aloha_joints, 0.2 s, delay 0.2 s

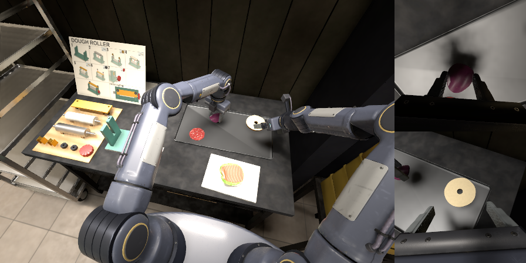R joints 3 46 -3 93 28 11 114, 625 -165 101, 51 31 -80, 52 -86 0, 105. L joints -4 78 21 42 137 -71 0, 656 72 46, 0 0 -100, -46 -89 0, 51. Torso joints 494. Base. Camera 46 17 748, 57 14 -81, 24 -97 0
[-0.068, 1.354, 0.363, 0.726, 2.390, -1.246, -0.004, 0.46, 0.045, 0.805, -0.049, 1.621, 0.482, 0.197, 1.982, 0.95, 0.494, 0.000, 0.000, 0.000]

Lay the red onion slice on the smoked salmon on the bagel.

[-0.079, 1.211, 0.373, 0.993, 2.379, -1.183, 0.105, 0.46, 0.046, 0.805, -0.048, 1.621, 0.482, 0.196, 1.981, 0.95, 0.494, 0.000, 0.000, 0.000]
